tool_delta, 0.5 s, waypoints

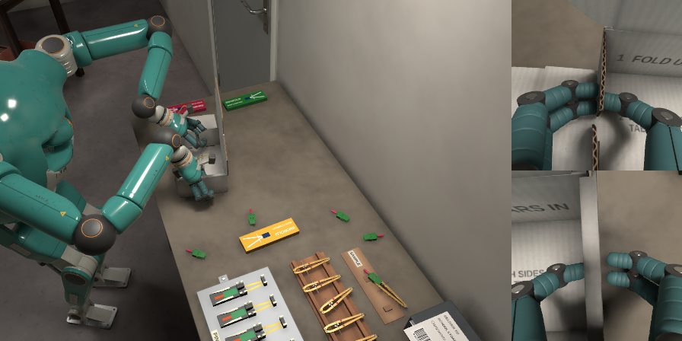R -150 976 850, 38 92 6, 16 0 -99, 20, tips 0 -19 129, 12 18 130, -12 18 131. L -172 963 1062, 73 68 11, 17 -2 -98, 0, tips 0 10 129, 12 -5 130, -12 -5 131. Base. Camera 986, -1 72 69, 100 1 0

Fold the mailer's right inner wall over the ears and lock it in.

R499501500499499501487t500507500i500493500m500494500 L500500502500500500501t500502500i500499500m500498500 B500500500
